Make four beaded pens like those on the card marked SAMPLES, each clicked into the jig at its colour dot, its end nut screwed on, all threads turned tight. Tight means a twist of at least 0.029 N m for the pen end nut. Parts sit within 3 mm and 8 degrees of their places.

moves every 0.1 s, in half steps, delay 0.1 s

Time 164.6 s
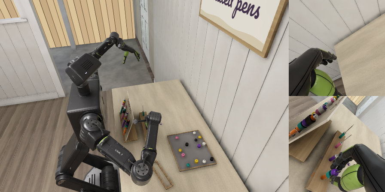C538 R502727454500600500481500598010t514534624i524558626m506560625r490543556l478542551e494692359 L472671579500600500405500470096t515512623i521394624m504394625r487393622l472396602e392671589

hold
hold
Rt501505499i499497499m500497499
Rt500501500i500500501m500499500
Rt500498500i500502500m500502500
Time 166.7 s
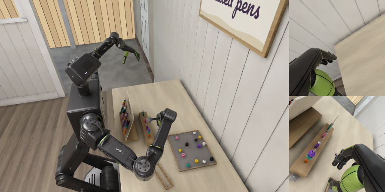C538 R524720450500600501481499598030t515525624i523569625m506569625r490540566l479539559e497690362 L472671579500600500405500470096t515512623i521394624m504394625r487393622l472396602e392671589

R592542477
R592544477
R590546480
R586548480
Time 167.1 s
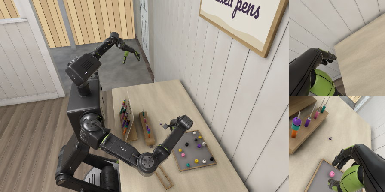C538 R545730446500600501481499598030t515525624i523569625m506569625r490540566l479539559e501692370 L472671579500600500405500470096t515512623i521394624m504394625r487393622l472396602e392671589

R575548483
R557544486
R535534490
R515522494
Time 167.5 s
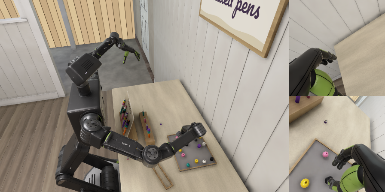C538 R561740443500600501481499598030t515525624i523569625m506569625r490540566l479539559e505694381 L472672579500600500405500470096t515512623i521394624m504394625r487393622l472396602e392671589

R504510498
R500502498502500498500
hold
hold
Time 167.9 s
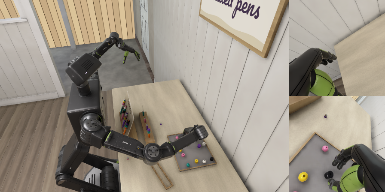C538 R563744442501600501481499598030t515525624i523569625m506569625r490540566l479539559e505695384 L472671579500600500405500470096t515512623i521394624m504394625r487393622l472396602e392671589

R500504498
R500512498498500500500
R498520498
R498524498
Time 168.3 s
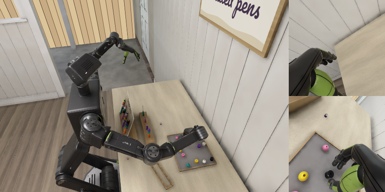C538 R564745442501600501481499598030t515525624i523569625m506569625r490540566l479539559e505696384 L472671579500600500405500470096t515512623i521394624m504394625r487393622l472396602e392671589

R498522496
R498516498
R498508498
hold
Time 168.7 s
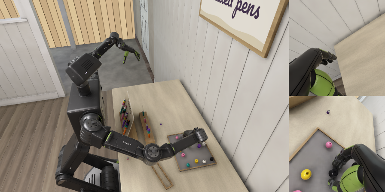C538 R564750442501600500481500598030t515525624i523569625m506569625r490540566l479539559e505698385 L472671579500600500405500470096t515512623i521394624m504394625r487393622l472396602e392671589

hold
hold
Rt500504500i500496500m500496500
hold
Rt500504500i500496500m500496500
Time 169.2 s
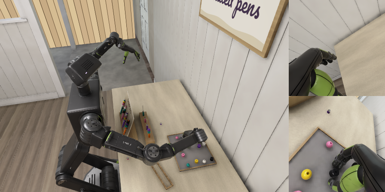C538 R564751442501600500481500598026t515526624i523567625m506568625r490540566l479539559e505698385 L472671579500600500405500470096t515512623i521394624m504394625r487393622l472396602e392671589

Rt500504500i500496500m500496500
Ri500496500m500496500
Rt500503500i500496500m500496500
Rt499503500i500496500m500496500
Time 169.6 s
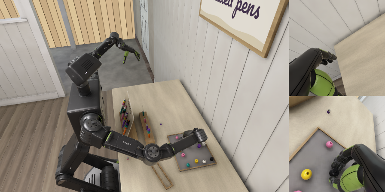C538 R564750442501600500481500598017t516531624i523562625m506562625r490540566l479539559e505698385 L472671579500600500405500470096t515512623i521394624m504394625r487393622l472396602e392671589

Rt499504500i500496500m500496500
Rt500499500i500501500m500495500
Rt501502499i500499499m500499499
Rt501507498i499497499m500498499r500500499l500500499
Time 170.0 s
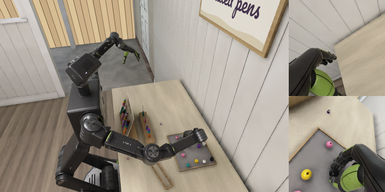C538 R564750442501600500481500598015t515531625i524561625m506559626r490540566l479539559e505698385 L472671579500600500405500470096t515512623i521394624m504394625r487393622l472396602e392671589

Rm500500499r500500497l500500497
R498492498t500505499i500498500
R498482498t500505499i500497499r500500497
R496468498i500496499m500498499r500500497l500501498
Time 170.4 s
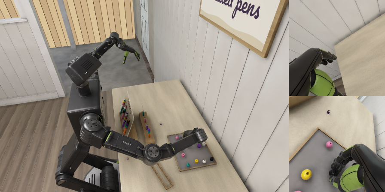C538 R564750442501600500481500598013t515533624i524561626m506560625r490540563l479539557e505698385 L472671579500600500405500470096t515512623i521394624m504394625r487393622l472396602e392671589

R490452501l501501498
R470442505t500506499i499496499r500501497l501501498
R443438509m500497499l500501498
R423438513t501507498i499496499
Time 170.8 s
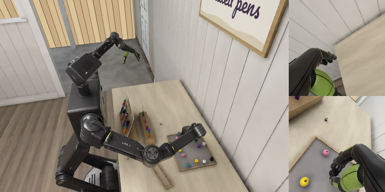C538 R559739443501600500481500598013t515533624i524561625m506559625r490541560l479540554e505695381 L472672579500600500405500470096t515512623i521394624m504394625r487393622l472396602e392671589

R413442516i499495499r499501498l500501498
R408446519t501508497m500497499
R406450519502500502500t501508498i499494498r500501498
R406450519r500501498l500500499
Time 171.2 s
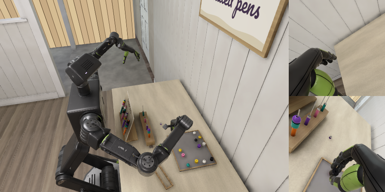C538 R540728447502600500481500598012t515533624i524561626m506559625r490542558l479542552e500692369 L471671579500600500405500470096t515512623i521394624m504394625r487393622l472396602e392671589

R406452519
R406454519
R404454519e494478485
R409458518e496476486
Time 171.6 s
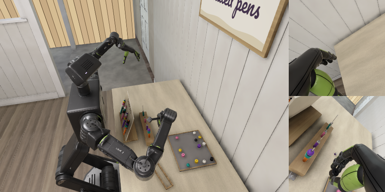C538 R519718451502600501481500598012t515533624i524560625m506559625r490542556l478541551e497689362 L472671579500600500405500470096t515512623i521394624m504394625r487393622l472396602e392671589

R419466515
R439478511
R460488506
R478496502
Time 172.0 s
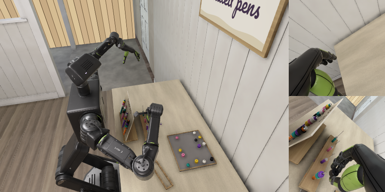C538 R504712454501600501481500598012t515533624i524560625m506559625r490542556l478541551e497685360 L472671579500600500405500470096t515512623i521394624m504394625r487393622l472396602e392671589

hold
hold
hold
hold
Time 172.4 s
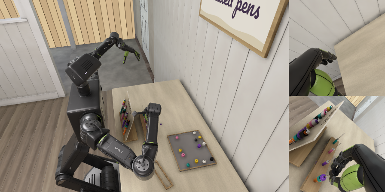C538 R502712455501600501481499598012t515533624i524560625m506559625r490542556l478541551e497685360 L472671579500600500405500470096t515512623i521394624m504394625r487393622l472396602e392671589

R500512498
R500524496
R500524496
R500518496
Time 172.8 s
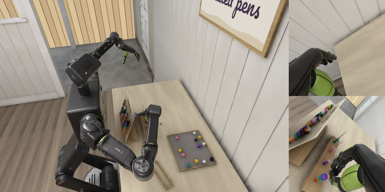C538 R502715455501600501481499598012t515533624i524560625m506559625r490542556l478541551e496686360 L472671579500600500405500470096t515512623i521394624m504394625r487393622l472396602e392671589

R500514498
R498512498
hold
hold
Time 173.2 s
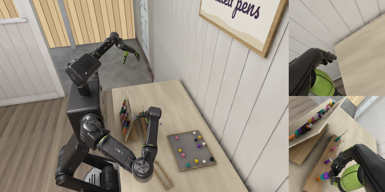C538 R503718455501600501481499598012t515533624i524560625m506559625r490542556l478541551e496688359 L472671579500600500405500470096t515512623i521394624m504394625r487393622l472396602e392671589

hold
R500516496
R500530496
R500524496
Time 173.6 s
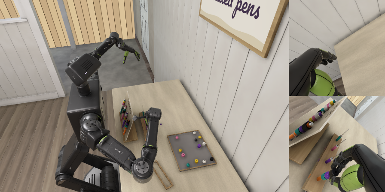C538 R503721455501600501481499598012t515533624i524560625m506559625r490542556l478541551e495689359 L472671579500600500405500470096t515512623i521394624m504394625r487393622l472396602e392671589

hold
hold
hold
Rt501504499i500497499m500499500
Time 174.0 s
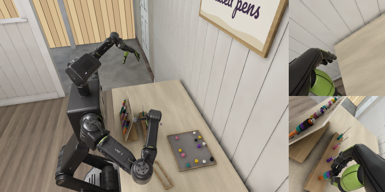C538 R503723454501600501481499598012t515533624i524560625m506559625r490542556l478541551e495690359 L472671579500600500405500470096t515512623i521394624m504394625r487393622l472396602e392671589

Rt500501500i500499500m500499500
R500496498t500498500i500502500m500502500
Rt500496500i500504500m500504500
R498498498t500492500i500508500m500509500r500499502l500499502
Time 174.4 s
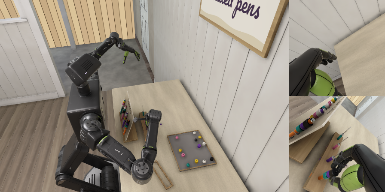C538 R503723454501600501481499598015t515531625i524562626m506560625r490542556l478541551e495690359 L472671579500600500405500470096t515512623i521394624m504394625r487393622l472396602e392671589

Rm500508500r500497503l500499504
Rt500496500r500498506l500499503
Rr500499504l501498503
R500494498r500500503l501498503
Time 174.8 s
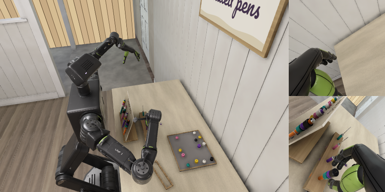C538 R503723455501600501481499598029t515525625i524569626m506568625r490540561l478540555e495690359 L472671579500600500405500470096t515512623i521394624m504394625r487393622l472396602e392671589

R500484498r500500502l501499503
R502472496r500500502
R504460496r500500502l500500502
R521464488500496500500r500500502
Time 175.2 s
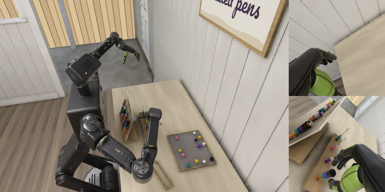C538 R503719454501600501481499598029t515525624i524569626m506569625r490540564l479539558e495689359 L472671579500600500405500470096t515512623i521394624m504394625r487393622l472396602e392671589

R543480475500488500500r500500502
R566500462500478500500l500500501
R582514457500470500500
R589526454500464500500
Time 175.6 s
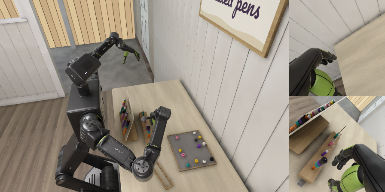C538 R514716449501600501470499595029t515525624i524569626m506569625r490540566l478539559e496687360 L471671579500600500405500470096t515512623i521394624m504394625r487393622l472396602e392671589

R589532454500464500500
R586536456500464500500
R584540456500464498500
R582548457498464496500
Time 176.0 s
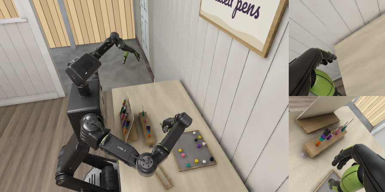C538 R534723440500600502445498584029t515525624i524569626m506569625r490540566l478539560e500689366 L472671579500600500405500470096t515512623i521394624m504394625r487393622l472396602e392671589

R576558459498464496500
R561566469498466498500
R540566477498474498500
R521556486500482498500
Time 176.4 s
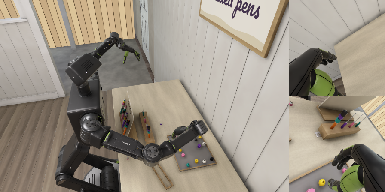C538 R549736433500600501426499567029t515525624i524569626m506569625r490540566l478539560e505691380 L472671579500600500405500470096t515512623i521394624m504394625r487393622l472396602e392671589

R507538493
R502520496498496498500
R500508496
hold
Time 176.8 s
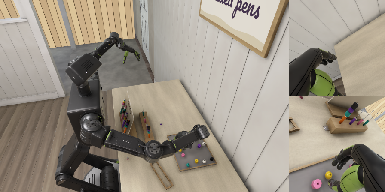C538 R551744431500600501422500563029t515525624i524569626m506569625r490540566l478539560e507693386 L472671579500600500405500470096t515512623i521394624m504394625r487393622l472396602e392671589

hold
hold
R498504500
R498512500502502498500
R498522498
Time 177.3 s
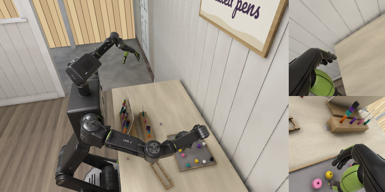C538 R551745432501600501422500563029t515525624i524569626m506569625r490540566l478539560e507693386 L472671579500600500405500470096t515512623i521394624m504394625r487393622l472396602e392671589

R500524496
R500522498
R498516498
R498508498
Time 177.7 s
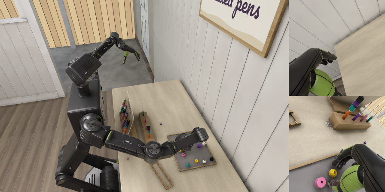C538 R551750432501600501423500563029t515525624i524569626m506569625r490540566l478539560e506695387 L472671579500600500405500470096t515512623i521394624m504394625r487393622l472396602e392671589

R498502498500500500500
hold
hold
Rt500505500i500494500m500495500
hold
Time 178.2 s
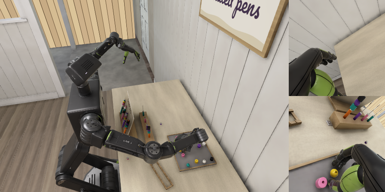C538 R551751432501600501423500563029t515525624i524569626m506569625r490540566l478539560e506696387 L472671579500600500405500470096t515512623i521394624m504394625r487393622l472396602e392671589

Rt500505500i500494500
Rt500505500i499493500m500495500
Rt500504500i500494500m500495500
Rt500505500i500493500
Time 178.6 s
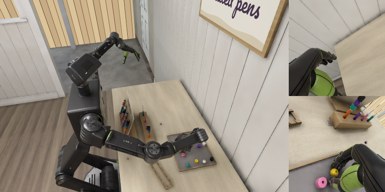C538 R551751432501600501423500563016t515531625i524561626m506562625r490540566l478539560e506696387 L472671579500600500405500470096t515512623i521394624m504394625r487393622l472396602e392671589

Rt500500499m500495500
Rt500504499i499497499m500499500
Rt501509497i499496498m500498498r500501498l501501498
Rt502512497i499497498m500498498r500500497
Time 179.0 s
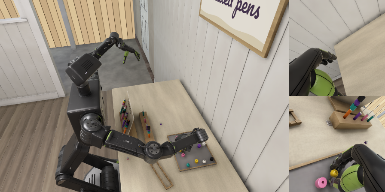C538 R551751432501600501423500563013t515531625i524557626m506559626r490540566l478539560e506696387 L472671579500600500405500470096t515512623i521394624m504394625r487393622l472396602e392671589

R500496498i499495498m500496498l501501497
R498486498r500500497l501500497
R496474498r500500497
R492458503r500500497l500500498
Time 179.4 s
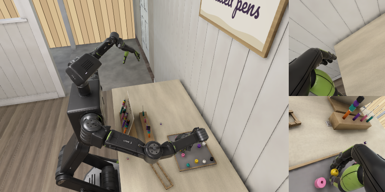C538 R551749432501600501423500563011t515533624i524558626m506559625r490540562l479540556e506695387 L472671579500600500405500470096t515512623i521394624m504394625r487393622l472396602e392671589

R483446510i498494498r500500497l500500498
R461438529
R440438543m500497499r500501497l500501498
R429442552
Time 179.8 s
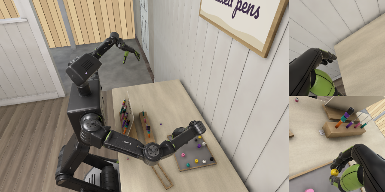C538 R545738436502600501423501563011t515533624i524558626m506559625r490540559l479540554e506692382 L472671579500600500405500470096t515512623i521394624m504394625r487393622l472396602e392671589

R424446557
R422448561i499493498r499501499l500501498
R422450561
R420452561
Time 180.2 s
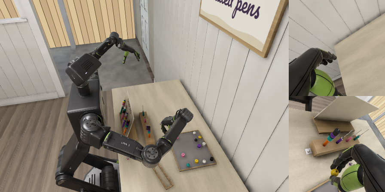C538 R529726449502600500423501563011t515533624i524558626m506559625r490541557l478541552e505691378 L472671579500600500405500470096t515512623i521394624m504394625r487393622l472396602e392671589

R420454559r500501499
R420454559500500502500
R420456559
R428462555
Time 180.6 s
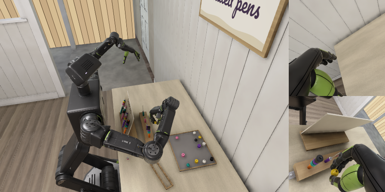C538 R512717462501600500422501563010t515533624i524558626m506559625r490542556l478541551e506689382 L472671579500600500405500470096t515512623i521394624m504394625r487393622l472396602e392671589

R439470547
R457484531
R474494517t502506499i499495498m500499500r500501500
R489498505r500500501l500500501
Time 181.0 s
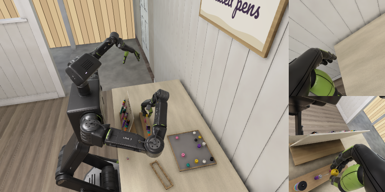C538 R500712471501600500422501563010t515533624i524558626m506558625r490542556l478541551e508687388 L472672579500600500405500470096t515512623i521394624m504394625r487393622l472396602e392671589

Rl500500502
R498498498r500500502
hold
R498500498
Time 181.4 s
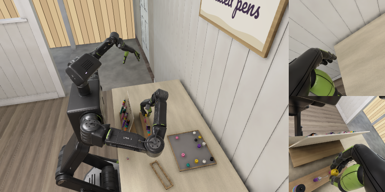C538 R499712472501600500422500563010t515533624i524558626m506558625r490542558l478541552e509687389 L472671579500600500405500470096t515512623i521394624m504394625r487393622l472396602e392671589

R500512496
R501524494
R501524494
R500518496
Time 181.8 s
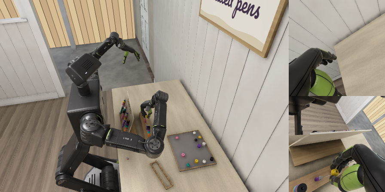C538 R500715472501600500423500563010t515533624i524558626m506558625r490542558l478541553e508688389 L472671579500600500405500470096t515512623i521394624m504394625r487393622l472396602e392671589

R498514498
R498512498t503507498
hold
hold
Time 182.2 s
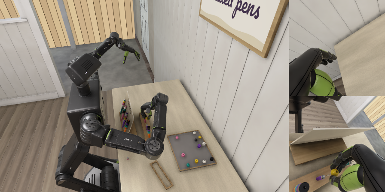C538 R500719472501600500422500563010t515533624i524558626m506558625r490542558l478541553e508690388 L472671579500600500405500470096t515512623i521394624m504394625r487393622l472396602e392671589

hold
R500514498
R500532498
R498544496
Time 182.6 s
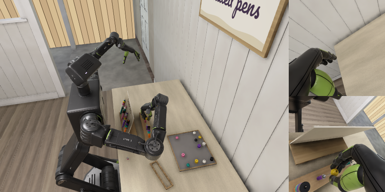C538 R500721472501600500423500563010t515533624i524558626m506558625r490542558l478541553e508691388 L472671579500600500405500470096t515512623i521394624m504394625r487393622l472396602e392671589

R498548496
R498544498502500500500
R500532498
R500516496
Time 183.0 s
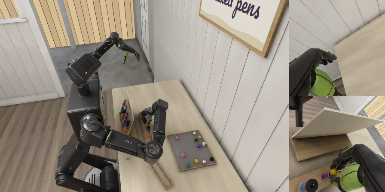C538 R500731472500600501422500563011t516533624i525558626m506559625r490542558l478541553e506696387 L472671579500600500405500470096t515512623i521394624m504394625r487393622l472396602e392671589

hold
R498500498
hold
Ri498494498m500498499
hold
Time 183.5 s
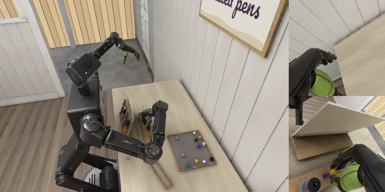C538 R500732472501600501423500563011t516533624i525558626m506559625r490542558l478541553e506697387 L472671579500600500405500470096t515512623i521394624m504394625r487393622l472396602e392671589

Rt501504499i499497499m500499499
R500496498t500501500i501500500m500500501
Rt500498500i500502500m500502500
Rt500496500i500504500m500504500
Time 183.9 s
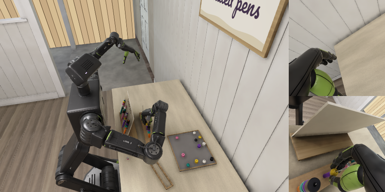C538 R500732472501600501423500563013t516532625i525559626m506560626r490542558l478541553e506697387 L472671579500600500405500470096t515512623i521394624m504394625r487393622l472396602e392671589

Rt500491499i500510499m500510499r500500502l500500501
R498498496t500492500i499510500l500500503
Rt499496500i499506500m500506500r500497504l501498505
R498492498m500501500r500498504
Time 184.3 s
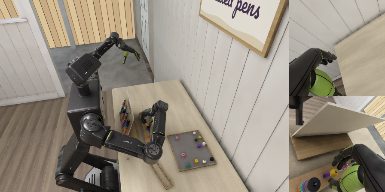C538 R500732472501600501422500563030t516524624i524569625m506569625r490542560l478541555e506697387 L472671579500600500405500470096t515512623i521394624m504394625r487393622l472396602e392671589

R498484498r500499504l500500502
R500466498r500500503l500500502
R500444498
R502430498r500500502l501499502
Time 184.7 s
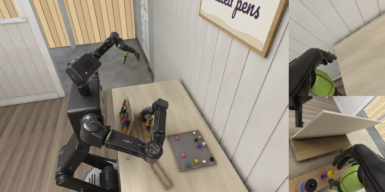C538 R500727472501600501423500563030t515525624i524569626m506569625r490540565l478540558e506695387 L472671579500600500405500470096t515512623i521394624m504394625r487393622l472396602e392671589

R506426495
R525436489500506500500
R554456480500516500500
R577482471500526500500
